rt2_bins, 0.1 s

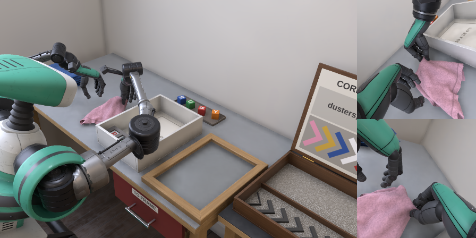R 606 174 66, -13 11 -99, 64 77 0, 2, tips 16 36 125, 22 54 127, 3 53 127, -12 47 122, -28 49 109. L 517 253 92, -2 -8 -100, -97 24 -1, 29, tips 14 -24 124, 22 -69 126, 3 -69 126, -12 -69 122, -27 -71 109. Base. Camera -164 -936 873, 58 59 -56, 72 -69 2

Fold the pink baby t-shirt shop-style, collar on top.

0 129 129 126 128 128 128 255 128 128 128 128 128 128 128 128 128 128 128 128 128 128 128 121 126 126 130 127 128 179 128 128 128 128 128 128 128 128 128 128 128 128 128 128 128 128 128 128
